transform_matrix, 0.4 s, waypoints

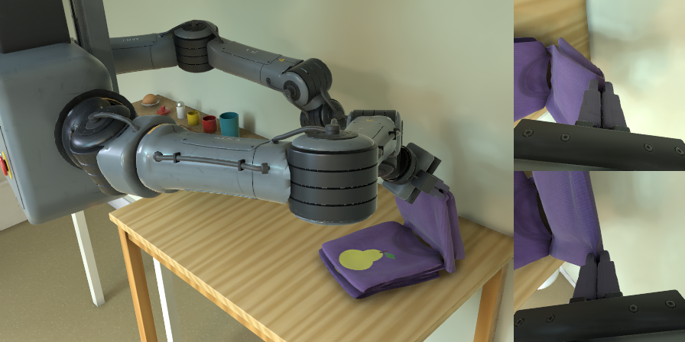R 608 -352 212, 79 -2 -61, 61 -8 79, 6. L 628 -210 211, 78 -16 -61, 60 -9 79, 7. Base. Camera -162 -980 777, 45 76 -47, 85 -53 -5
right matrix: 0.067 0.611 0.789 0.608 0.996 -0.081 -0.021 -0.352 0.051 0.788 -0.614 0.212; gripper: 0.006
left matrix: 0.183 0.604 0.776 0.628 0.983 -0.087 -0.164 -0.210 -0.032 0.792 -0.609 0.211; gripper: 0.007
base: 0.000 0.000 0.000

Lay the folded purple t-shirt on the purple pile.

right matrix: 0.069 0.636 0.768 0.581 0.996 -0.089 -0.016 -0.349 0.058 0.766 -0.640 0.201; gripper: 0.005
left matrix: 0.184 0.637 0.749 0.601 0.982 -0.092 -0.164 -0.206 -0.036 0.766 -0.642 0.200; gripper: 0.005
